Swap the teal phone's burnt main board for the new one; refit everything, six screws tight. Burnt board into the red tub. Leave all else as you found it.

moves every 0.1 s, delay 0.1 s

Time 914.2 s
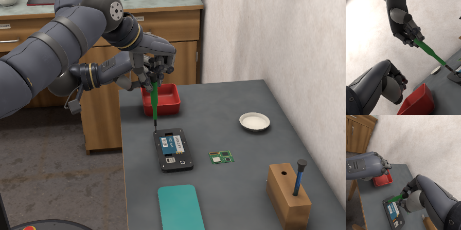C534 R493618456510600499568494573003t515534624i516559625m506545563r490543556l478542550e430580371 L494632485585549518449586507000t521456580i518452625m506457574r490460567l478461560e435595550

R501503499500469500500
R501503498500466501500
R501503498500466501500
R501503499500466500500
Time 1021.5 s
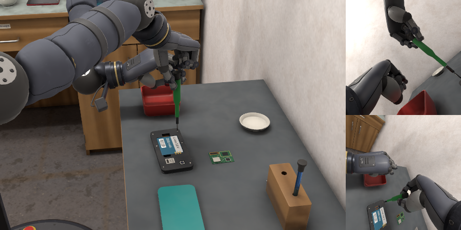C534 R505618459514599497554495584002t517535624i517559625m506545563r490543556l478542550e447569370 L508632487585549518449586507000t521456580i518452625m506457574r490460567l478461560e441593551

R500503498500466501500
R501503498500466501500
R501503499500466501500
R500503499501466501500
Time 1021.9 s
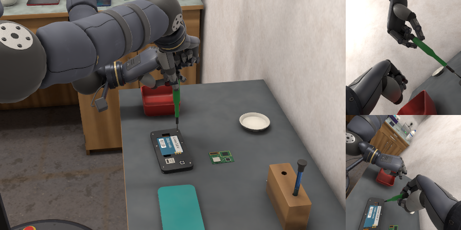C534 R505618458514599503509496600002t517535624i517559625m506545563r490543556l478542550e455559368 L508632487585549518449586507000t521456580i518452625m506457574r490460567l478461560e441593551

R500503499501467500500
R500503499500472500500
R500503500500480500500
R500503500500489500500
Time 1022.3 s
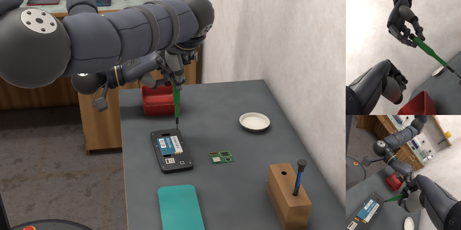C534 R505618458511599510460495592002t516535624i517559625m506545563r490543556l478542550e462558375 L508632487585549518449586507000t521456580i518452625m506457574r490460567l478461560e441593551

hold
hold
R501503499499493501500
R501503499499485501500
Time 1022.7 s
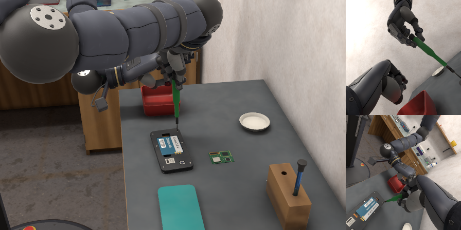C534 R505618458510599511454495589002t517535624i517559625m506545563r490543556l478542550e463558377 L508632487585549518449586507000t521456580i518452625m506457574r490460567l478461560e441593551

R501503500500476500500e515496519
R501503500500469500500
R501503499500466500500
R500503499500466500500
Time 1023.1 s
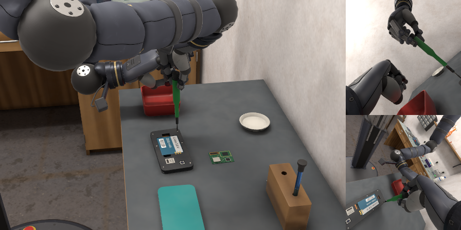C534 R505618458507599513429495570002t517535624i517559625m506545563r490543556l478542550e468557383 L508632487585549518449586507000t521456580i518452625m506457574r490460567l478461560e441593551

R500503499499466500500
R500503500499466500500
R501503500499466500500e515490534
R501503500499466500500
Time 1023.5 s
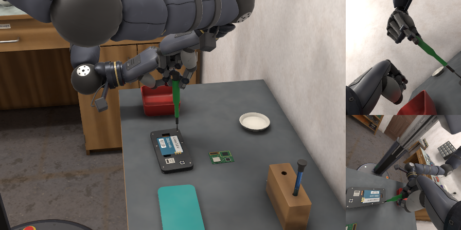C534 R505618458500599515404495528002t516535624i517559625m506545563r490543556l478542550e475554396 L508632487585549518449586507000t521456580i518452625m506457574r490460567l478461560e441593551

R501503500500472500500
R500503500500480500500
R500503499499489500500
hold
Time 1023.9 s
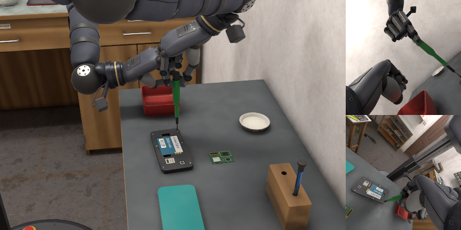C534 R505618458494599514401495488002t516535624i517559625m506545563r490543556l478542550e479551406 L508632487585549518449586507000t521456580i518452625m506457574r490460567l478461560e441593550

hold
hold
R501501500
R501500500
R500498500
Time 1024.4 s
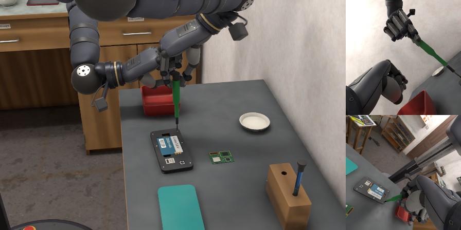C534 R505618458493599513401495485002t516535624i517559625m506545563r490543556l478542550e479551407 L508632487585549518449586507000t521456580i518452625m506457574r490460567l478461560e441593550

R500496500500502500500
R502496500500511500500
R503498500500524501500
R501500499500539501500e490507468
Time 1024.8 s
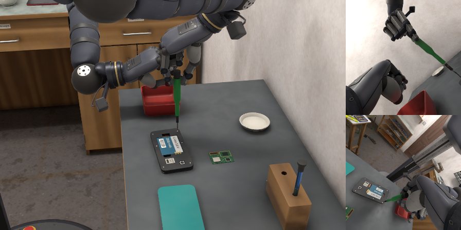C534 R506617458495599514400495503002t517535624i517559625m506545563r490543556l478542550e478552404 L508632487585549518449586507000t521456580i518452625m506457574r490460567l478461560e441593550

R500501498500550500500
R499500498500555500500
R498500499501556500500e470510446
R498499500501557500500
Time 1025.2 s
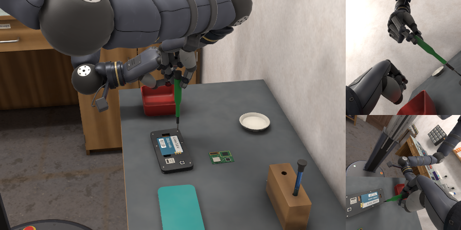C534 R506617458504599513423495564002t517535624i517559625m506545563r490543556l478542550e472555389 L508632486585549518449586507000t521456580i518452625m506457574r490460567l478461560e441593551

R498499500501556500500
R499499501500551499500
R499500501500546499500
R498500502501543499500e473518487
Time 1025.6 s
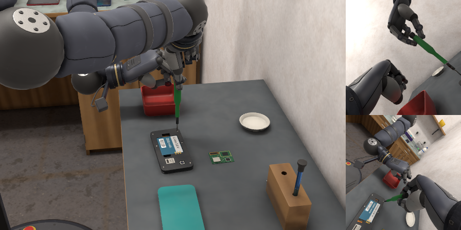C534 R506617457512599505491496600002t517535624i517559625m506545563r490543556l478542550e459557371 L508632487585549518449586507000t521456580i518452625m506457574r490460567l478461560e441593551

R498500502501542500500e468532497
R499500501501542500500
R499499502500546499500
R500500502499551499500
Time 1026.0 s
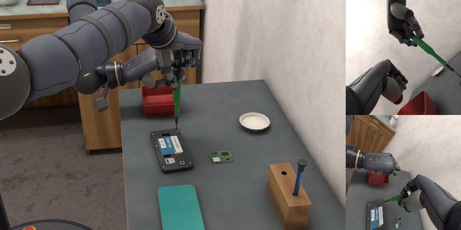C534 R506617457514599498551495586002t517535624i517559625m506545563r490543556l478542550e448566368 L508632487585549518449586507000t521456580i518452625m506457574r490460567l478461560e441593551

R501499502500554499500
R501499502500556499500
R500500502499557500500
R500501501499557501500e500526565
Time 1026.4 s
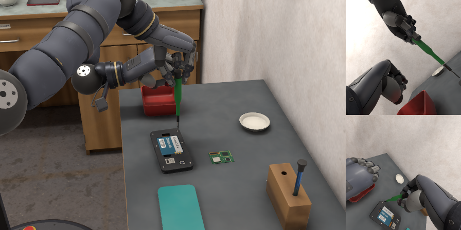C534 R506617458509599490597494524002t517535624i517559625m506545563r490543556l478542550e440583384 L508632487585549518449586507000t521456580i518452625m506457574r490460567l478461560e441593550

R500500501499550500500e508513555
R499500502498539500500
R499500501498524501500
R499501500499510501500
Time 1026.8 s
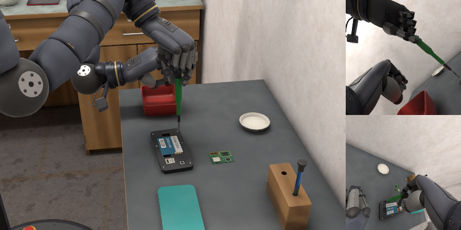C534 R505617458500599486591494460002t517535624i517559625m506545563r490543556l478542550e441591406 L508632487585549518449586507000t521456580i518452625m506457574r490460567l478461560e441593551

hold
R499501500
hold
hold
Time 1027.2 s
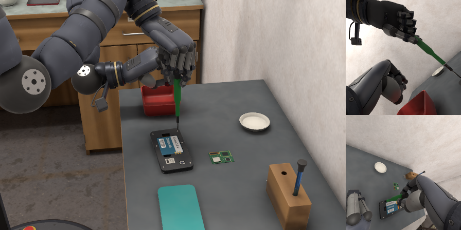C534 R505617458499599485589494455002t517535624i517559625m506545563r490543556l478542550e441591410 L508632486585549518449586507000t521456580i518452625m506457574r490460567l478461560e441593551

hold
R500500500
hold
hold
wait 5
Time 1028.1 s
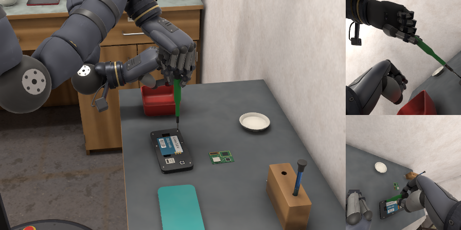C534 R505617458499599485589494456002t517535624i517559625m506545563r490543556l478542550e441591410 L508632487585549518449586507000t521456580i518452625m506457574r490460567l478461560e441593551

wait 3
R499501500
R499502500
R499503500
R500502500
hold
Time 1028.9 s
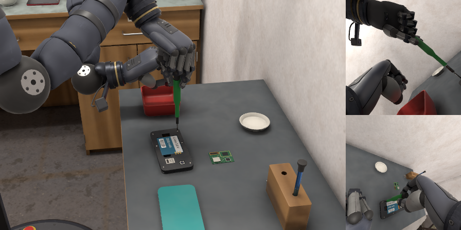C534 R505618458499599485589494456002t517535624i517559625m506545563r490543556l478542550e441591410 L508632487585549518449586507000t521456580i518452625m506457574r490460567l478461560e441593551

hold
R500499500
R500497500
R500498500
R500500500
R500502500
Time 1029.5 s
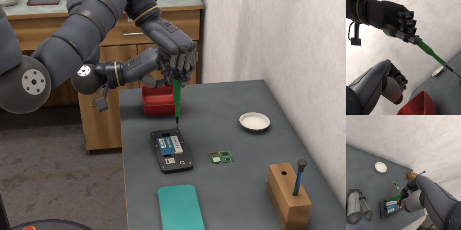C534 R505617458499599485589494456002t517535624i517559625m506545563r490543556l478542550e441591410 L508632487585549518449586507000t521456580i518452625m506457574r490460567l478461560e441593551

R500502500
R500502499
hold
hold
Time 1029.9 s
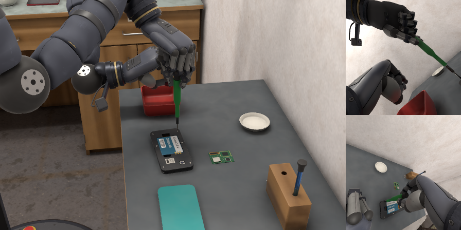C534 R505618458500599485589494456002t517535624i517559625m506545563r490543556l478542550e441591410 L508632487585549518449586507000t521456580i518452625m506457574r490460567l478461560e441593551

hold
R500499500t501517494i502481492
R500498500
hold
R500500500
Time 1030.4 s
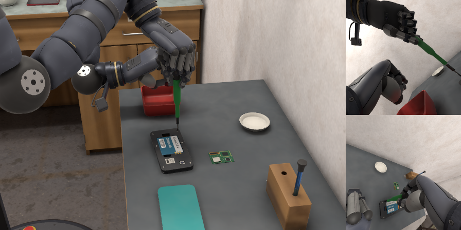C534 R505617458499599485589494456002t517534624i516559625m506545563r490543556l478542550e441591410 L508632487585549518449586507000t521456580i518452625m506457574r490460567l478461560e441593551

R500501500
R499502500
R499502500
R500502500
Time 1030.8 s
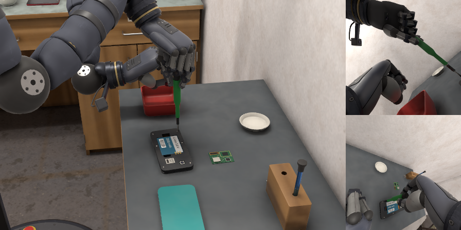C534 R505618458499599485589494456002t516534624i516559625m506545563r490543556l478542550e441591410 L508632487585549518449586507000t521456580i518452625m506457574r490460567l478461560e441593551

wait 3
R500499500
R500497500
hold
hold
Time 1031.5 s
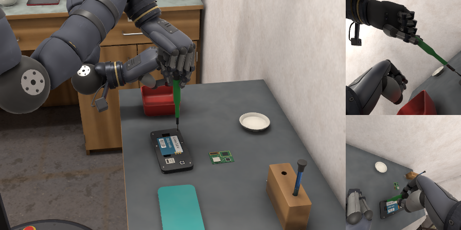C534 R505617458499599485589494456002t516534624i516559625m506545563r490543556l478542550e441591410 L508632487585549518449586507000t521456580i518452625m506457574r490460567l478461560e441593551

hold
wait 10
R500500499501500501500
R501499499502500502500
hold
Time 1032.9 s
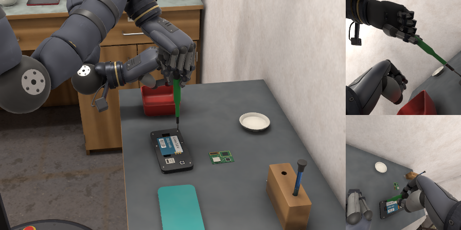C534 R505617458499599486589495456003t516534624i516559625m506545563r490543556l478542550e441591410 L508632487585549518449586507000t521456580i518452625m506457574r490460567l478461560e441593551

R500500500
R500501500501500500500t500518494
hold
hold
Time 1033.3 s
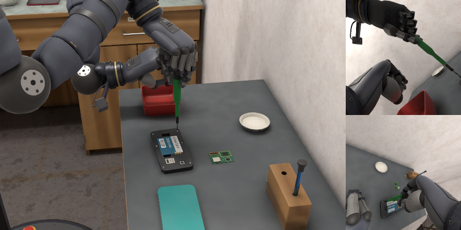C534 R505617458498599488590497456003t516534624i516559625m506545563r490543556l478542550e441591409 L508632487585549518449586507000t521456580i518452625m506457574r490460567l478461560e441593551

hold
hold
hold
hold
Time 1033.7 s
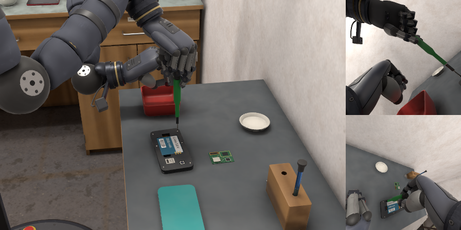C534 R505617458498599488590497456003t515534624i516559625m506545563r490543556l478542550e441591409 L508632487585549518449586507000t521456580i518452625m506457574r490460567l478461560e441593551

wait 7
R500499501
R499498502
R499500502
R500502501
hold
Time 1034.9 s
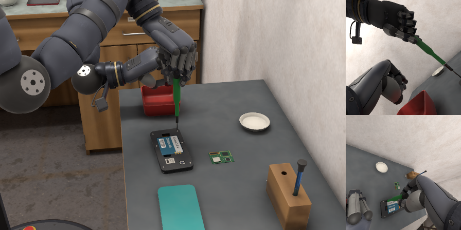C534 R505617458498599488590497456003t515534624i516559625m506545563r490543556l478542550e441591410 L508632487585549518449586507000t521456580i518452625m506457574r490460567l478461560e441593551

R500502500
hold
R500501500t503519493i503482493
hold
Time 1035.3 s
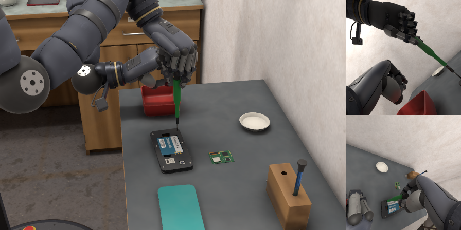C534 R505618458498599488590497456003t515534624i516559625m506545563r490543556l478542550e441591410 L508632487585549518449586507000t521456580i518452625m506457574r490460567l478461560e441593551

R500501500
hold
hold
R500499500
R500497500
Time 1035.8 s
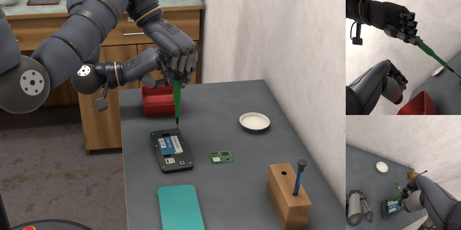C534 R505618458498599488590497456003t515534624i516559625m506545563r490543556l478542550e441591410 L508632487585549518449586507000t521456580i518452625m506457574r490460567l478461560e441593551

R500497500
hold
hold
hold
hold
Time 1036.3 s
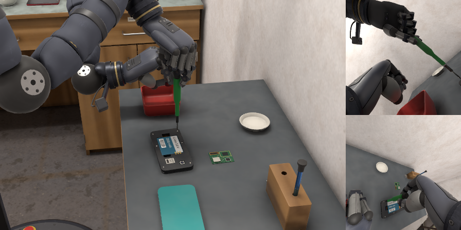C534 R505617458498599488590497456003t515534624i516559625m506545563r490543556l478542550e441591410 L508632487585549518449586507000t521456580i518452625m506457574r490460567l478461560e441593551

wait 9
R500501499
R500502499
R500503500
R500502500
R499501500
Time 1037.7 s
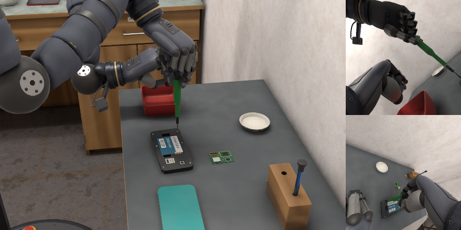C534 R505618458498599488589497456003t515534624i516559625m506545563r490543556l478542550e441591410 L508632487585549518449586507000t521456580i518452625m506457574r490460567l478461560e441593551

hold
R500501500
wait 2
R500502500
Re502499498
